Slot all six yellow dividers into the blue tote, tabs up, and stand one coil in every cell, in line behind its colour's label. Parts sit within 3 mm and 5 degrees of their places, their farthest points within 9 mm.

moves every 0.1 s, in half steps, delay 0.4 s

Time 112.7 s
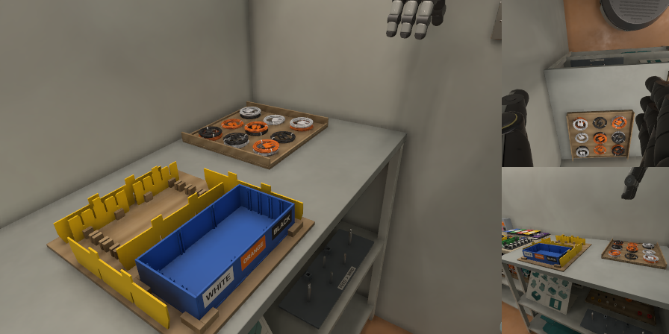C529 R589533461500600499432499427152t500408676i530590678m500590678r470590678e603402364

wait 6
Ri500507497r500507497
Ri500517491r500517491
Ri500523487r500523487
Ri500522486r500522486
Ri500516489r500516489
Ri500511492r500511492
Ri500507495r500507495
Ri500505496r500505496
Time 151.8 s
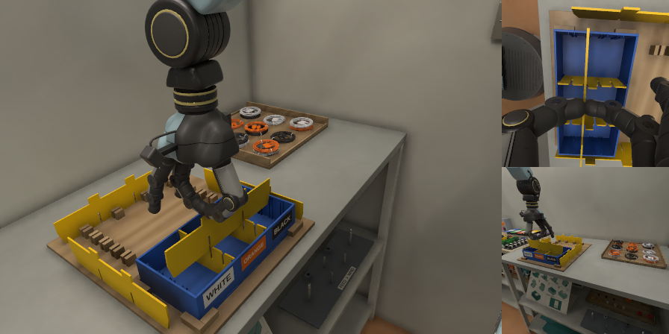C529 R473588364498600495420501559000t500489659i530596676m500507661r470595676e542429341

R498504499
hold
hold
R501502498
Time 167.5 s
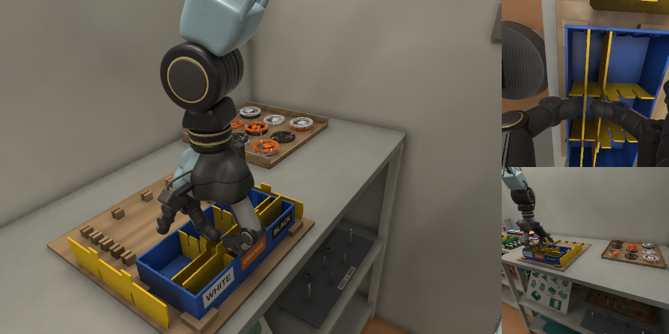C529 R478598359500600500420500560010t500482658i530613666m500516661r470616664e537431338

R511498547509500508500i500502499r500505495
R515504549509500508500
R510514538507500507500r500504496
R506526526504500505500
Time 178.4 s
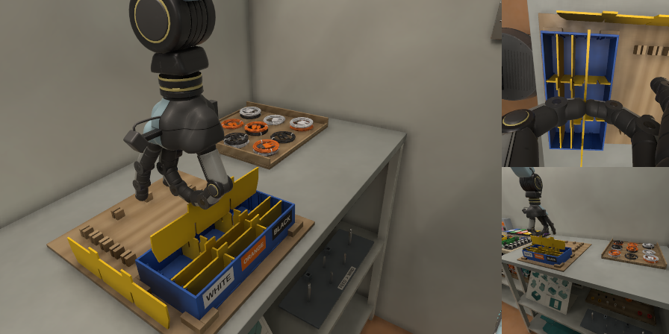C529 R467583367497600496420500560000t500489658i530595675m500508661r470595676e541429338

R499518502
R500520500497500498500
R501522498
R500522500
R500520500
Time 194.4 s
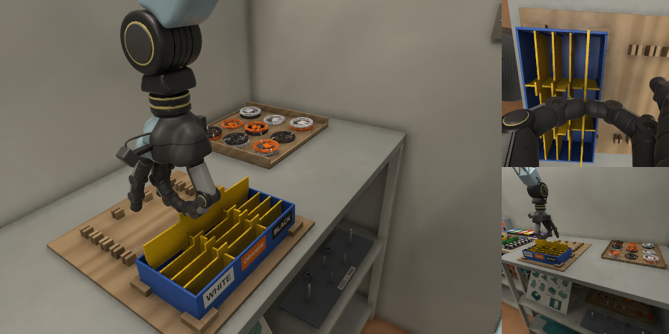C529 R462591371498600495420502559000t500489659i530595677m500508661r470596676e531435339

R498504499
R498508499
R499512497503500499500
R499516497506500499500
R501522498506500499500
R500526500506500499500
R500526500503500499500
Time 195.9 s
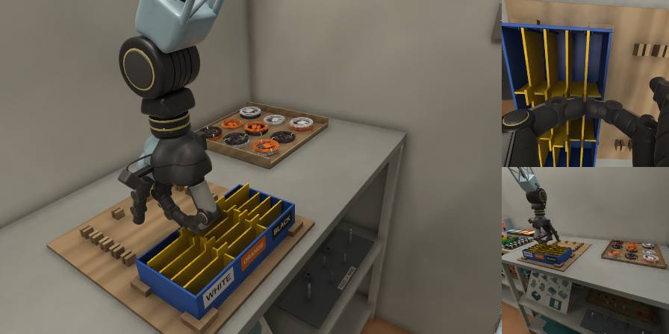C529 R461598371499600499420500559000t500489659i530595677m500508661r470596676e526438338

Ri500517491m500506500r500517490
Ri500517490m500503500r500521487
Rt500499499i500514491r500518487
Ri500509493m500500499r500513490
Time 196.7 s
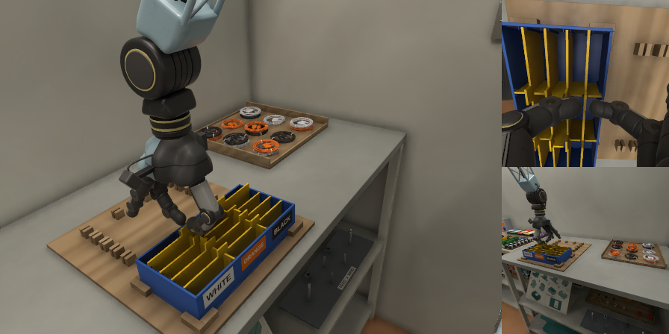C529 R462598371499600499420500559009t500483658i530616665m500515661r470620661e526438338

R509490536505500506500i500501499
R513500548509500508500
R515504549510500510500i500502498
R511516537507500507500
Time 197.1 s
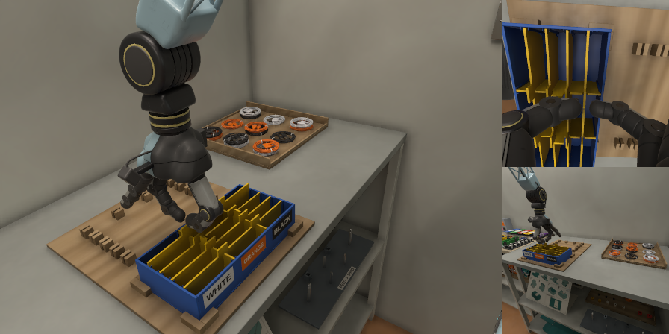C529 R462596372499600499420499559009t500483658i530623658m500515660r470624657e528437338

R506526523504500505500
R502530511
R501526503i500503497
R501520498
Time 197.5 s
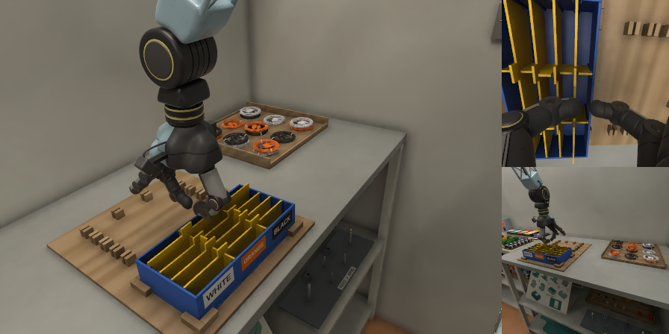C529 R464596381493600505420491559009t500483658i530623659m500515660r470625657e530436340

R501520498
R500516500t500499501
R500512500t500499502
hold
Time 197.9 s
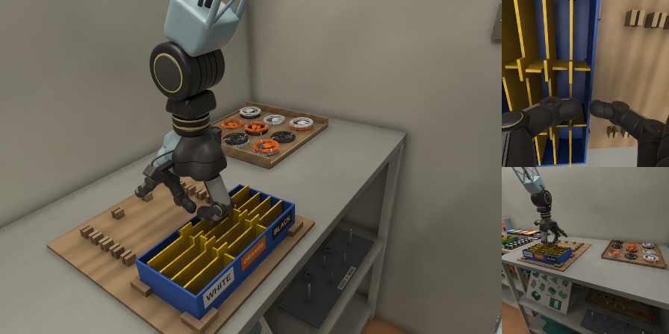C529 R464602383492600505420490559009t500483657i530623659m500515660r470625657e527439342

Rt500498503
Rt500498504
Rt500497504
hold
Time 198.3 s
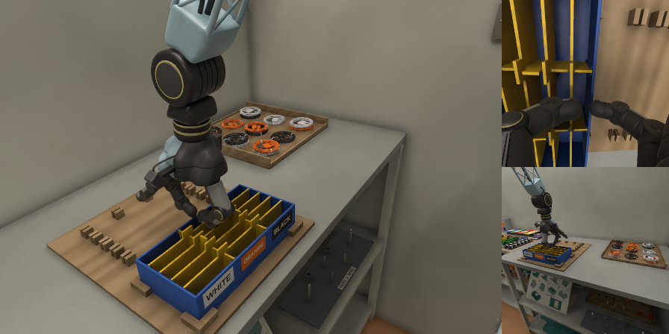C529 R464603383492600505420491559008t500484656i530622659m500515660r470625657e526439343

R500502500t500497504
R500494500
R503478507t500496504
R506460519504500498500t500497503
R513454548505502496500t500498500m500502500
R522464581509504494500t500500498
R530478608509504494500
R532488615509502494500
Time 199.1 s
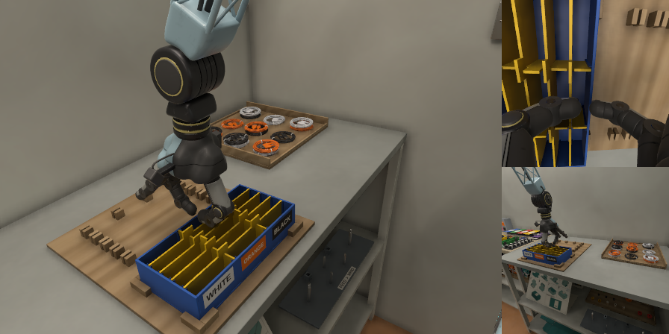C529 R465600384492600506420491559011t500481660i530622659m500515660r470625657e529437342

R531494617506502495500t500500499
R531500617506502495500
R533500618507502497500
R532502615507502497500
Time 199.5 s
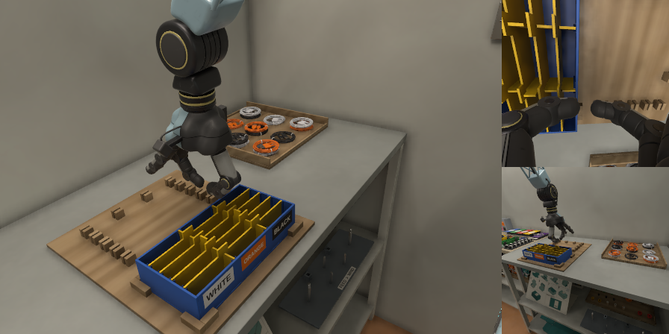C529 R469594401496599511421490560013t500481659i530622659m500517660r470625657e531437346

R531504617507502497500
R531506617507502497500
R533506618507502497500
R534506616507502497500
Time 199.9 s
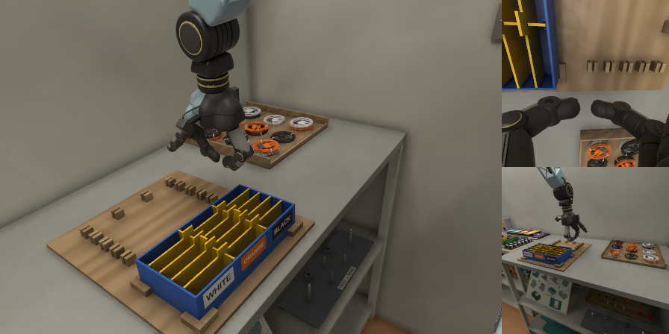C529 R476593424499599515421490561013t500481658i530622659m500517660r470625657e530441356

R532510615507502497500
R532512615507502497500e491542552
R531512617507502497500e492544553
R529512615508502496500
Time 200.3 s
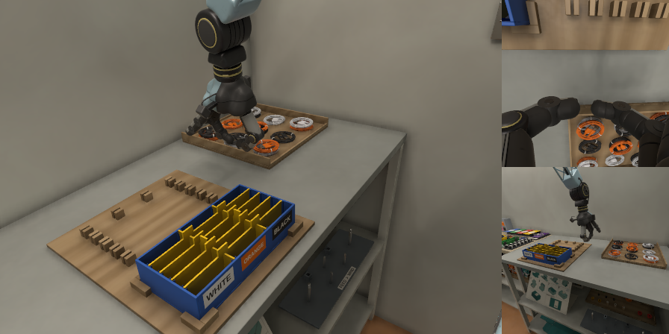C529 R482594448501598518422490561013t500481658i530622659m500517660r470625657e530448368

R532514615508502496500
R531516614508502496500
R531520614508502496500
R530524611509502497500
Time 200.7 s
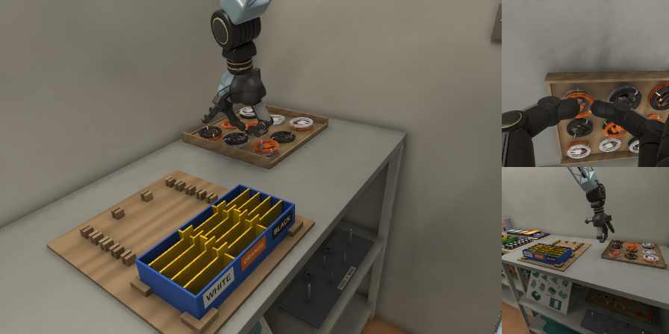C529 R488597471504598521422490562013t500481658i530622659m500517660r470625657e529457380

R528522597509502497500
R520518573
R511510544506500499500
hold
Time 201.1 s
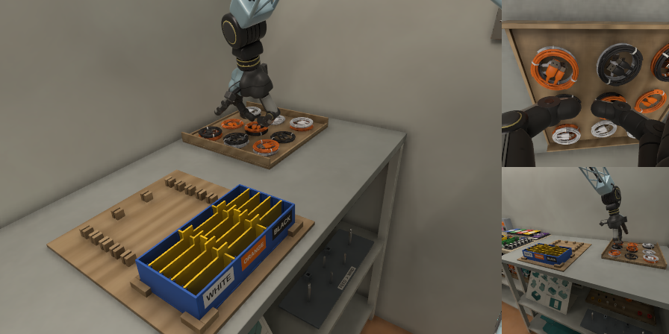C529 R495600495508596525423490563013t500481658i530622659m500517660r470625657e529469392

hold
hold
R500500500
hold
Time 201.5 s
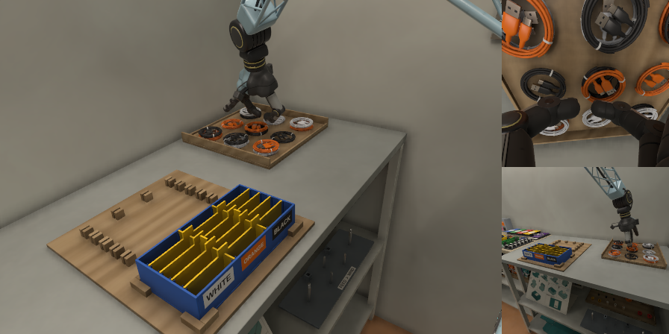C529 R498604508509595529423489563013t500481658i530622659m500517660r470625657e529476398

R500500500e482506490
Re468510480
Re458516476
Re459516474
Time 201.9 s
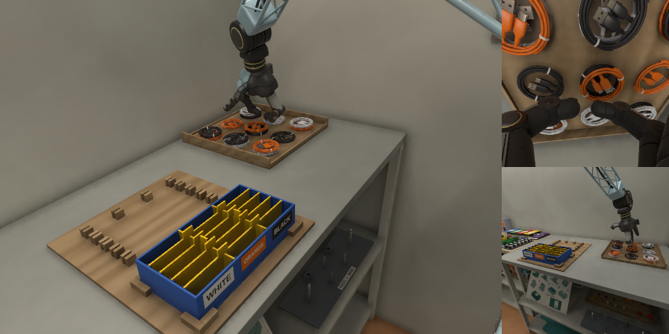C529 R498604508509595529423488563013t500481658i530622659m500517660r470625657e529475398

R500500500e460520477
Re460522477
Re458524476
Re459524474
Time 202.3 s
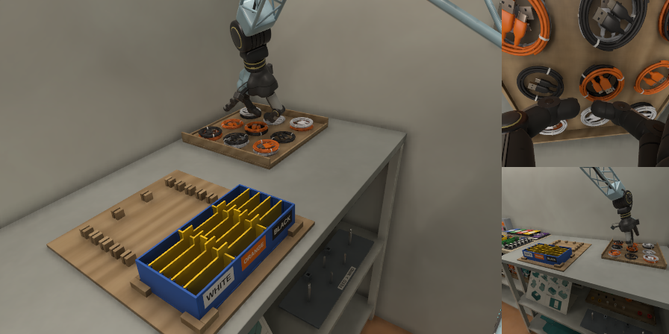C529 R498603508509595529423488563013t500481658i530622659m500517660r470625657e522478393

Re458528476
Re461530475
Re460534477
Re461536475
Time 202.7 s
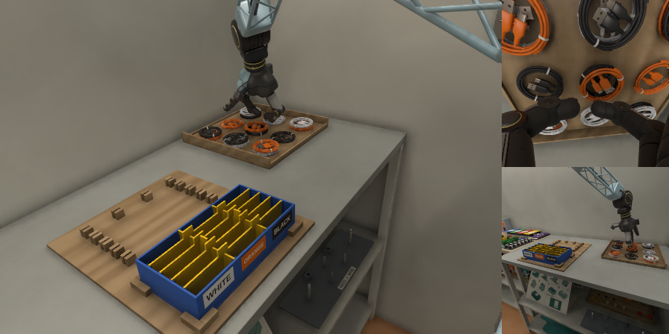C529 R498604508509595529423488563013t500481658i530622659m500517660r470625657e514482389

Re460540477
Re463542477
Re463546477
Re464548478
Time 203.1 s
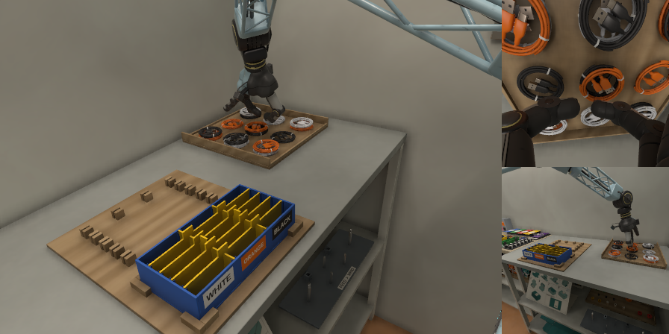C529 R498603508509595529423488563013t500481658i530622659m500517660r470625657e506489384

Re473540483
hold
hold
R500500500
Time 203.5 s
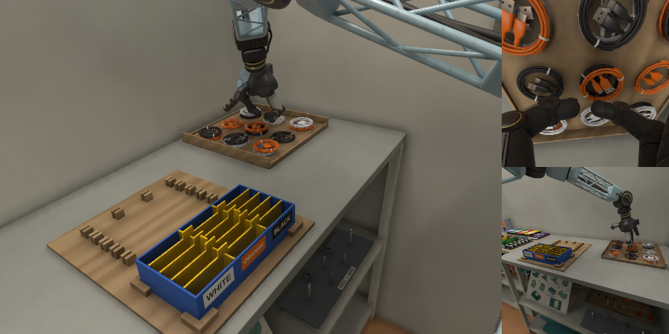C529 R498603508509595529423488563013t500481658i530622659m500517660r470625657e499498379

hold
hold
R502506501500498500500
R504514505
R506528509500496500500
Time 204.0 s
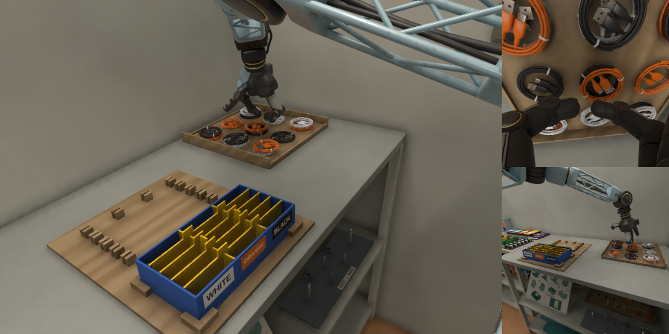C529 R498604508509595529423488563013t500481658i530622659m500517660r470625657e497500378

R506536512500494500500
R505538506
R504532505
R502524501503498499500
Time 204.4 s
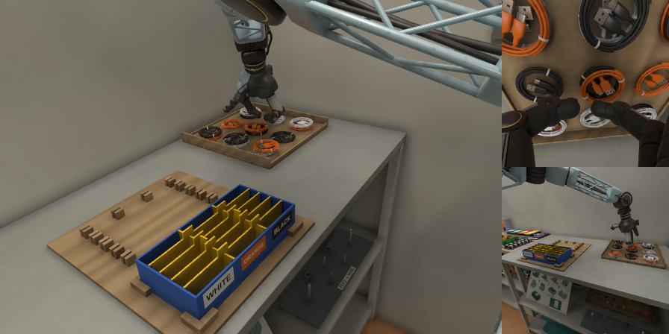C529 R498606509509595530423488562013t500481658i530622659m500517660r470625657e498501380

R500516500
R498506499500500500500e495508497
hold
R500504500
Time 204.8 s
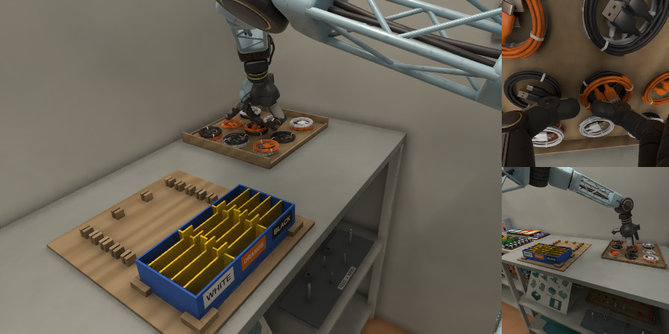C529 R499613511508595530421488560013t500481658i530622659m500517660r470625657e498504382

Rm500501502
hold
Rt500503500i500502498m500498502
Rt500505500m500497502
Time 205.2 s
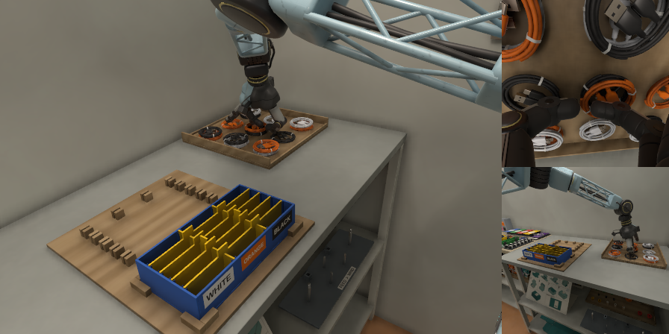C529 R499614511508595530421488560012t500481658i530622659m500516659r470625657e498505382

Rm500496501
Rt500505500m500496501
Rt500499500m500496501
Rt500501498m500498499r500499501
Rt500504497i500499500m500494497r500496504
Rt500507496i500496504m500491495r500493506
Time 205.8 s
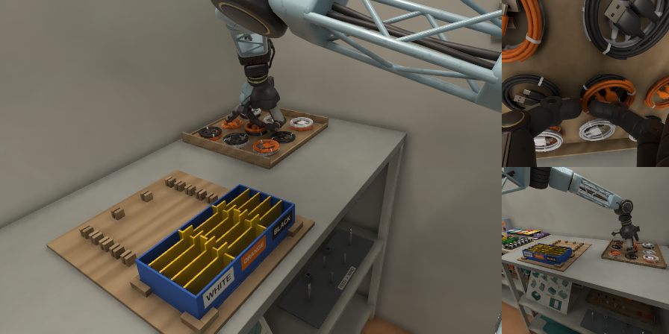C529 R499613510508595530421488560005t500485659i530621660m500513660r470625657e498505382

R501500498t500507496i500493506m500490495r500491507
R501492498i500493505r500490508
R503478492495498504500t500507496i500493505m500489495r500493505
R503462482486498510500t500508496i500493504r500497502
R507454469479498517500t500507496i500493504m500490495r500498501
